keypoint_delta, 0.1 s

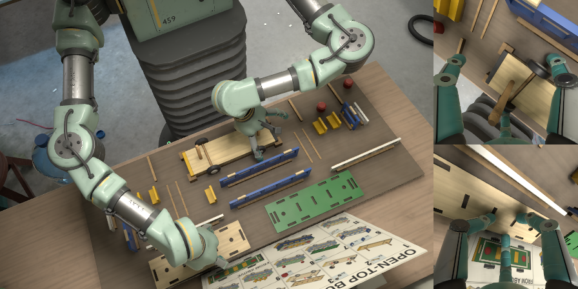R -99 877 126, 14 99 6, 90 -15 40, 43, tips 0 -29 146, 25 15 147, -26 15 147. L 51 860 463, 32 94 13, -8 16 -98, 142, tips 0 83 146, 70 -41 146, -71 -42 147. Base. Camera 914, -8 89 44, 100 9 0

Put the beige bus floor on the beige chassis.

R503499494495501499503500502t500498500m500500500 L500500500t500500500i501500500m500500500 B500500500
